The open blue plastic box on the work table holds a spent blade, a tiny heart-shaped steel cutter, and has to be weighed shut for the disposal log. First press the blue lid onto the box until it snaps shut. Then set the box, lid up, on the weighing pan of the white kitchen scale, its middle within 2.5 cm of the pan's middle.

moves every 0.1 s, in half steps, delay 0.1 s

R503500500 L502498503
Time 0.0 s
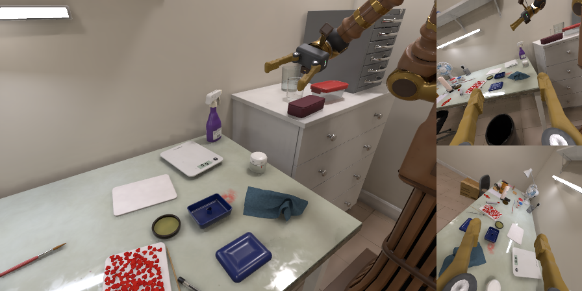C530 R541537401421532448441477577100e623471385 L609571292436507576577506564100e708521241

R502498503e489506495
Re495496511
Re503488528
R499498498500500497500e504490522
R493500483502502493500e504502495
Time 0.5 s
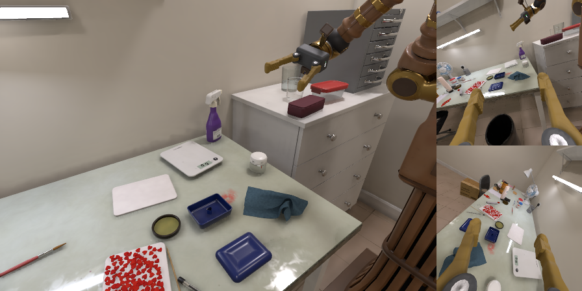C530 R541537401421532448441477577100e625469388 L609571292436507576577506564100e708521241

R481506464503502488500e502516462
R471516440506504481500e499530434
R462530421508506474500e495534432
R456548406510506470500e487526452
R455566397511508467500e473514483
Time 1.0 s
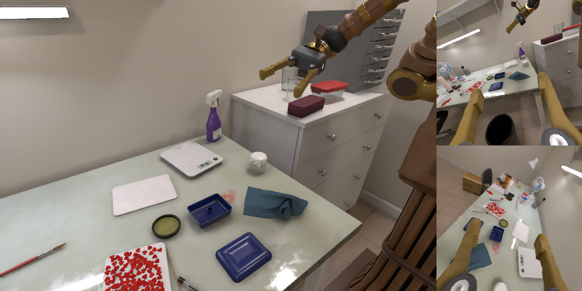C530 R536540391424543451440481578100e629470384 L609571292436507576577506564100e708521241

R456582396511508467500e449510508
R461594399511508467500e430516509 L504498502
R465602404510506470500e414532491
R471610410510506470500
R473616416509506471500
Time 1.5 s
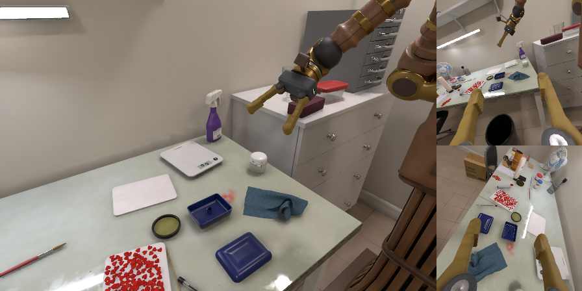C530 R527557370433562459440489579100e624471384 L610571292436507576577506564100e708521241

R478622419508506474500
R480626425508506474500
R484630427507504475500
R488634432507504475500
R491638437508504477500e389594490
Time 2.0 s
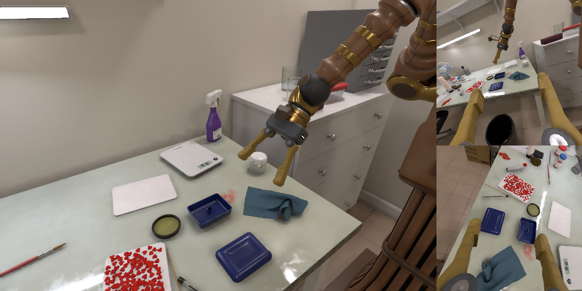C530 R521581354444575465442495581100e609482376 L610571292436507576576506564100e708521241

R495638442506504478500e389600497
R498630450507504480500e393602506
R498614460505504484500e415600495
R498590470505504489500e438594486
R499566481502502493500
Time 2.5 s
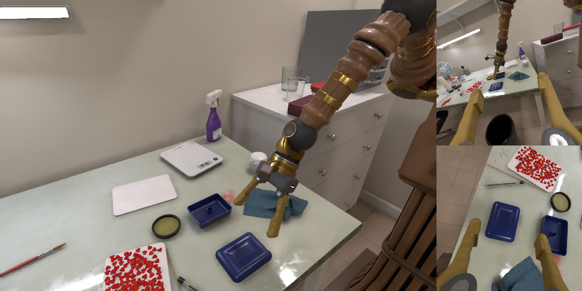C530 R518606342455584470444499583100e593498373 L609571292436507576576506564100e708521241

R505546489501502494500
hold
hold
hold
hold
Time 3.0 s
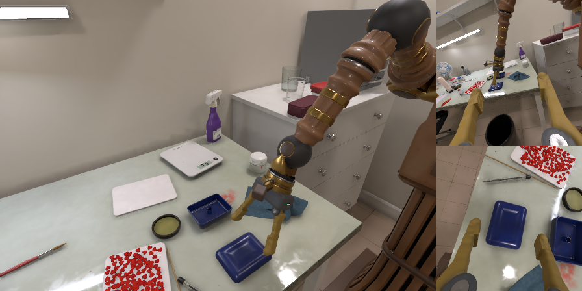C530 R518613339458586472445500583100e589505373 L610571292436507576577506564100e708521241

hold
hold
hold
hold
hold
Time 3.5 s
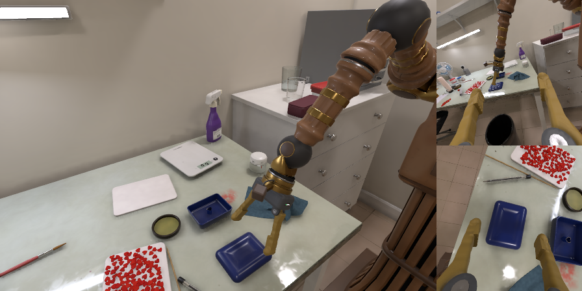C530 R518613339458586472445500583100e589505373 L610571292436507576577506564100e708521241

R511502512
hold
hold
hold
hold
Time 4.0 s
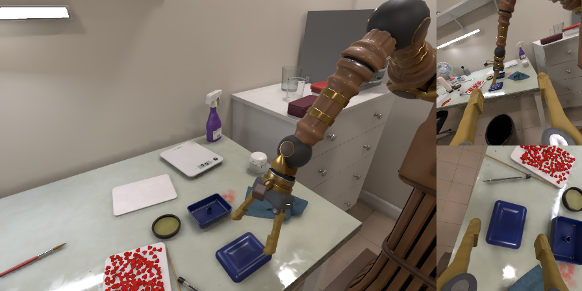C530 R518613340458586472445500583100e588505373 L610571292436507576577506564100e708521241

R505514504
R500528500
R494546495498498501500
R489556491
R490556493
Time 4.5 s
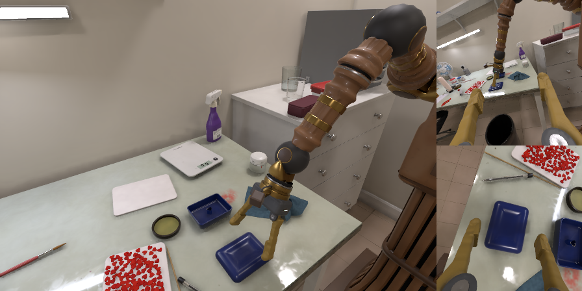C530 R516617338458586472444500583100e587508372 L610571292436507576577506564100e708521241

R493550498
R498536501
R504524505
R506512508
R509506509500500503500
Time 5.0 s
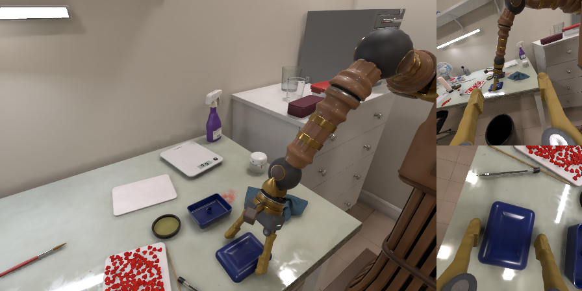C530 R513626336458586471444500583100e584517370 L610571292436507576577506564100e708521241

hold
hold
hold
R511500512498500501460
R511500512498500501460
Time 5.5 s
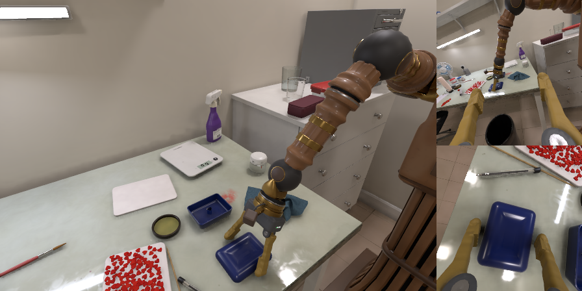C530 R513626336458586472444500583100e584518370 L610571292436507576577506564100e708521241

R511500512498500501460
R509500513498500501460
R510502510498500501490
R510502510498500501490
R508494511500500503490
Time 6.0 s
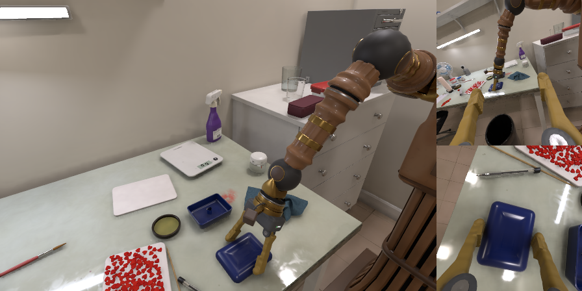C530 R513626336458586471444500583088e584518370 L610571292436507576577506564100e708521241

R508484514e505516486
R503464518e511502487
R499446526
R485442543501502502500
R467448566
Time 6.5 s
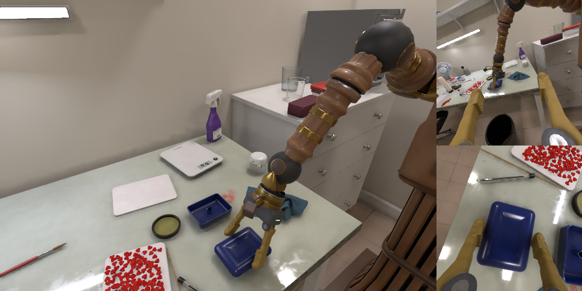C530 R512620337457586471443500582088e584514371 L610571292436507576577506564100e708521241

R452464590506502501500
R441478602507500502500
R437492608508500501500
R437498608508500501500
R443504598508500501500
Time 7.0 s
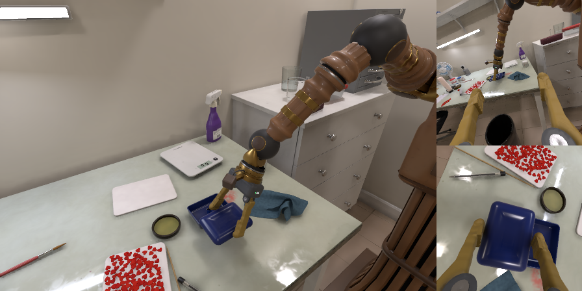C530 R501614353457587475443496582088e583512375 L610571292436507576577506564100e708521241

R451506585
R465510568504500502500
R475510548
R486508532
hold
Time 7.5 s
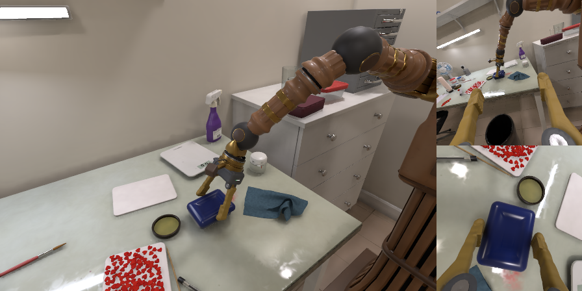C530 R492616367457588478443493582088e577517381 L610571292436507576577506564100e708521241

hold
hold
hold
hold
R505502506
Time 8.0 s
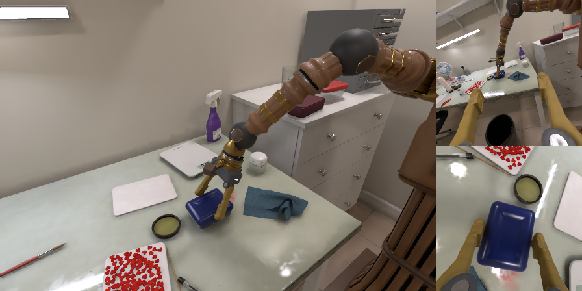C530 R492617368457588478443493582088e576518382 L610571292436507576577506564100e708521241

R503506508500500500500
R504508509
R505508514
R507504517
R507502520
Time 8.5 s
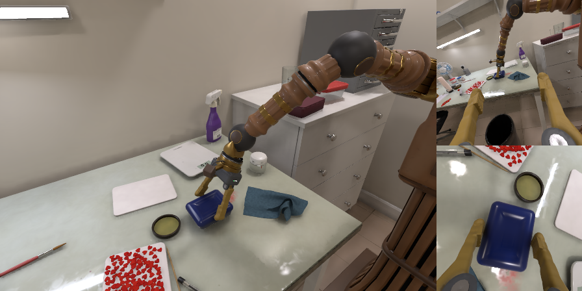C530 R491618369457588478443493582088e575519382 L610571292436507576577506564100e708521241

R507500520
R506502518496502501500
R506506515491500501500e481530521
R505508511486500501500
R506510508484500502500
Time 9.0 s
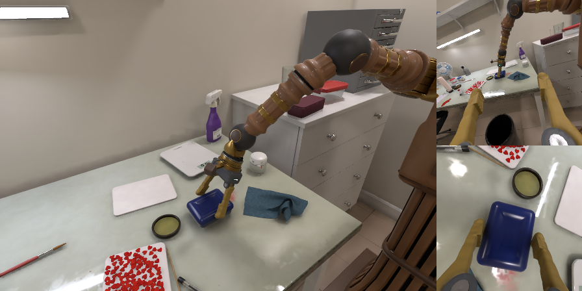C530 R492620371457587476443495582088e574518385 L610571292436507576577506564100e708521241

R506510508487500502500
R506512505491500501500
R506514505
R506518505
R508522507
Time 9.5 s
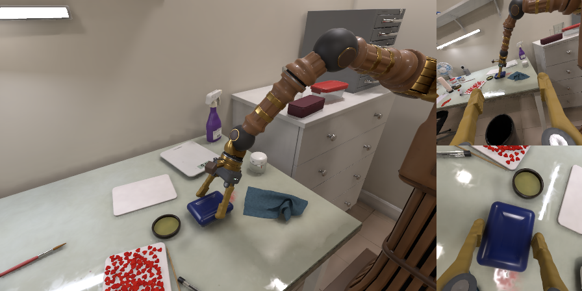C530 R492621371457585470443500582088e571518393 L610571292436507576577506564100e708521242

hold
R505500506 L500498503
hold
hold
hold
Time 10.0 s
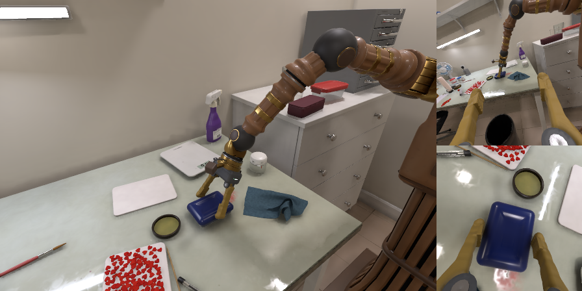C530 R492621371457585470443500582088e571518393 L609571292436507576577506564100e708521242

hold
hold
R506490508
R505476511500502500500
R503456518500506500500
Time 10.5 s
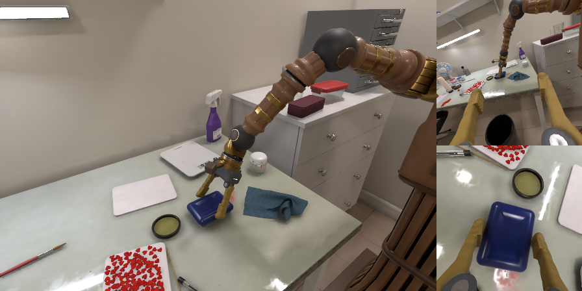C530 R492621372457585470443500582088e571518393 L609571292436507576577506564100e708521242

R500440527500510500500
R489434550500518500500
R481438576500526500500
R471454603498532501500
R467470621500536503500
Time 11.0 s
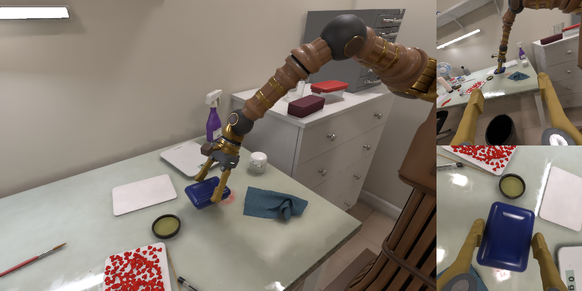C530 R489610379455585475452500588088e574512392 L609570292436507576577506564100e708521242

R462484634500538503500
R461492637501540502500
R461496640500540500500
R463498639500540500500
R463498639500540500500
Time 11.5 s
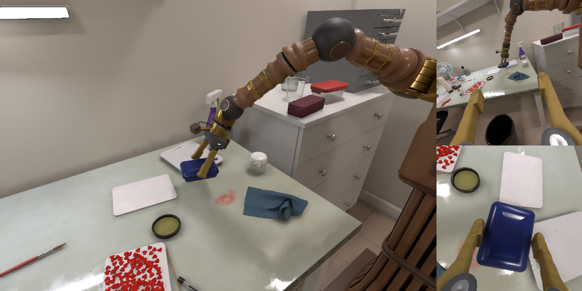C530 R481608405450585487476501597088e571513398 L609571292436507576577506564100e708521242

R463498639501540502500
R463498636501540502500
R465500635501540502500
R468510625501538502500
R474518610501532502500
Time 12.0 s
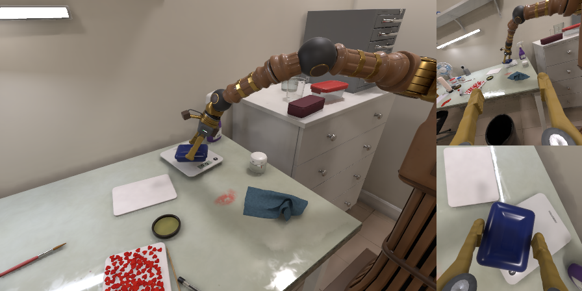C530 R473608431448586501503501600088e566524405 L609571292436507576577506564100e708521242

R480530589501522502500
R490534567
R496532545500506503500
R503526528
R505516514
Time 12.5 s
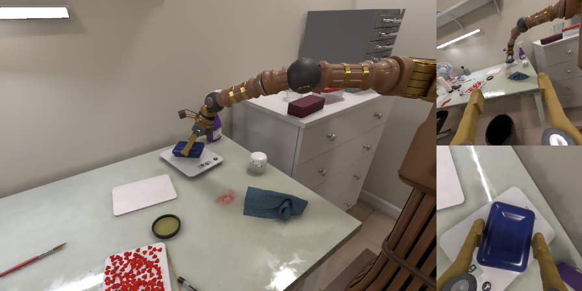C530 R468615446449586508515500599088e563537415 L609570293436507576577506564100e708521242

R508510507
R510504503
hold
hold
hold
